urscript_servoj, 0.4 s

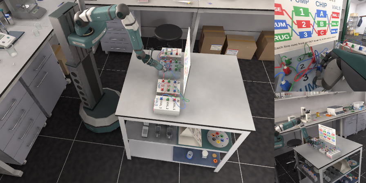R joints -7 67 100 -43 55, 685 109 77, 41 55 -73, 82 -57 4, 11, tips 18 29 107, 18 65 108, 6 44 74. Torso joints 822. Base. Camera 1007 -1030 1173, -30 58 -76, 91 41 -5
servoj([-0.1151, 1.1764, 1.7393, -0.7538, 0.9667])
rq_move(226)
set_thumb([0.018, 0.029, 0.107])
set_index([0.018, 0.065, 0.108])
set_middle([0.006, 0.044, 0.074])
set_torso([0.822])
set_base([0.000, 0.000, 0.0000])

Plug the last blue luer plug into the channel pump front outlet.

servoj([-0.1092, 1.1509, 1.7678, -0.7572, 0.9685])
rq_move(211)
set_thumb([0.017, 0.023, 0.107])
set_index([0.017, 0.071, 0.108])
set_base([0.000, 0.000, -0.0001])
